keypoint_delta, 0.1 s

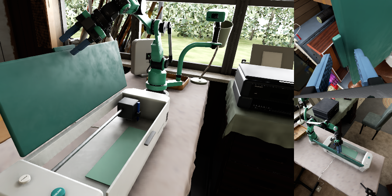R -206 90 535, -74 62 -25, 67 70 -25, 34. Camera 425, 3 40 91, 100 -6 0

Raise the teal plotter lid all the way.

R526498494503505502504503501
